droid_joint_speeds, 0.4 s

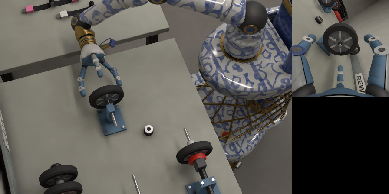R joints 29 69 9 63 66 99 -73, 611 3 86, 5 100 -7, 87 -1 50, 131, tips 0 -74 146, 63 36 147, -64 37 147. Torso joints 442. Base. Camera 810 806 1537, -20 -43 -88, -93 37 3

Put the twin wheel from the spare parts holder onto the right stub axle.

[-0.04, -0.05, 0.02, 0.14, 0.02, -0.08, -0.06, 0.08, 0.000, 0.000, 0.000, 0.000, 0.000, 0.000, 0.000, 0.000, 0.000, 0.000, 0.000, 0.000, 0.000]
